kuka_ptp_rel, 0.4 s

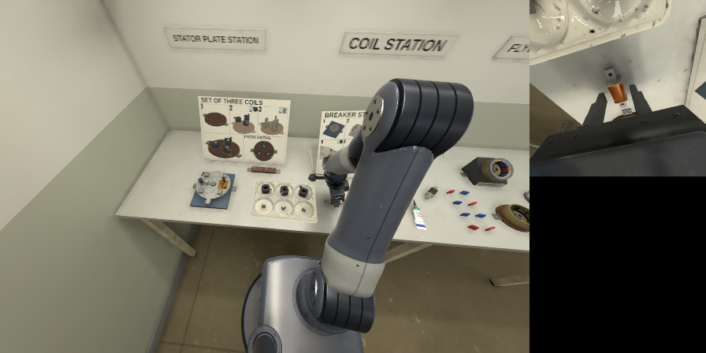R joints 5 35 109 -29 38 -74, 418 -100 881, 0 -30 -95, 100 2 -1, 44. Torso joints 513. Base. Head 6 53. Camera 15 161 1531, 60 6 -80, 10 -100 0

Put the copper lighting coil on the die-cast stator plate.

PTP_REL {A1 -0.01, A2 0.98, A3 0.13, A4 -0.70, A5 -0.96, A6 0.89}
